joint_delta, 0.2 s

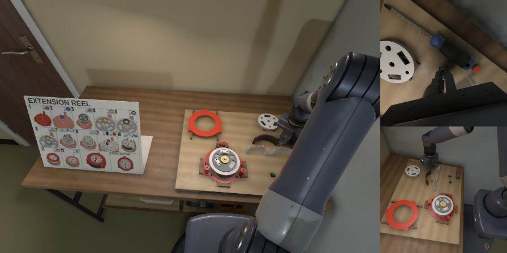R joints 26 50 80 0 50 13, 506 -219 842, 0 0 -100, -64 -77 0, 11. Torso joints 491. Base. Camera 17 158 1511, 62 5 -78, 7 -100 0

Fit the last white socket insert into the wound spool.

R500493500500506500489 B500500500
